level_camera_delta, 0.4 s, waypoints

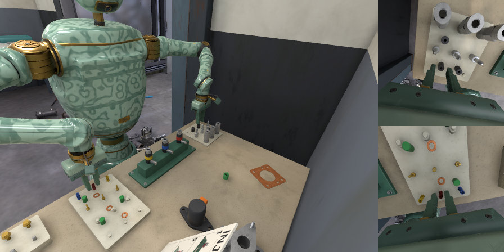R -295 504 423, 0 100 0, -63 0 -78, 19. L 86 488 858, 1 100 0, -63 1 -78, 27. Base. Camera 543, 3 52 85, 100 -6 0

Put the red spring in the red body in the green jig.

R501500500500500500481 B500500500
